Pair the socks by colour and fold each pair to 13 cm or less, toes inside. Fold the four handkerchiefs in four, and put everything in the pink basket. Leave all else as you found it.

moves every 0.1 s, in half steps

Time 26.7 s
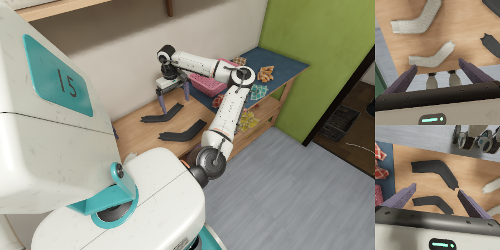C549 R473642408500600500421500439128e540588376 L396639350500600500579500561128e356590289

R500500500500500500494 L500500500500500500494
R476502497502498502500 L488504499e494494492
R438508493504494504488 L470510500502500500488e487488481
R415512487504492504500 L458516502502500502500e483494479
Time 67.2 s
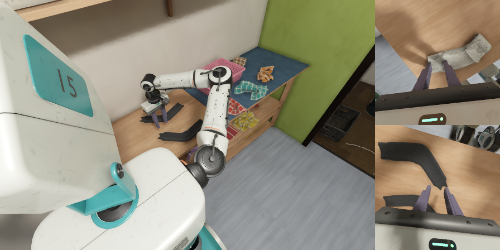C549 R450666401500600500427500432041e523591383 L357689315520598506594480529037e332612238

hold
hold
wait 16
L506506502502500494493
L514506505505500488485
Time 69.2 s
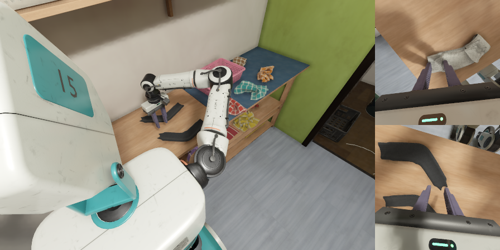C549 R450666401500600500427500432041e523591383 L358689315522597507593477529037e332612237

L516508503505500486500
L514510503503500486476
L514510501503502486500
L510506501503502488500
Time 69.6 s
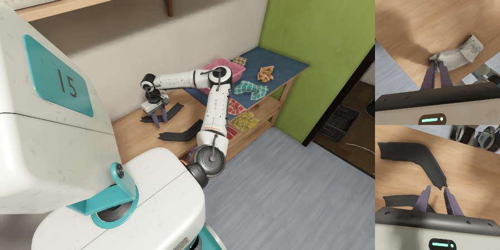C549 R450667401500600500427500432041e523591383 L360689316530595509591468527013e332614236

L504506500502500492487
R500500500
hold
hold
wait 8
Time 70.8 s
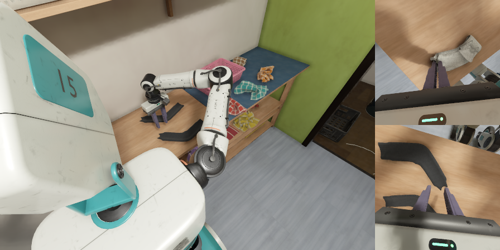C549 R450666401500600500427500432041e523591383 L360690316533594510590466527006e332615235

hold
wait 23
L508484498493496512500
L516464501489490525500
L522456505488488531500
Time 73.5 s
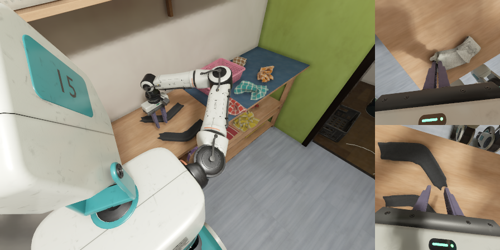C549 R450667401500600500427500432041e523591383 L363685316520598507592479533006e332612238

L524456507488490529500
L524460509488488527500
L525464511489486525500e512458569
L531468514487484523500e518460577
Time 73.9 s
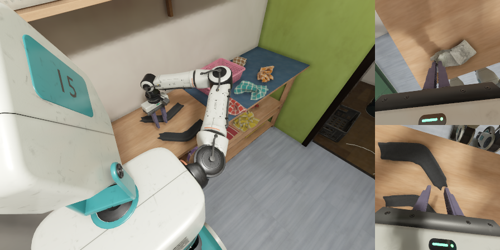C549 R450666401500600500427500432041e523591383 L368676319499600499590501543006e333604251

L533470514487484523500
L533476516489486523500
L531484518489486523500
L531494522487484523500
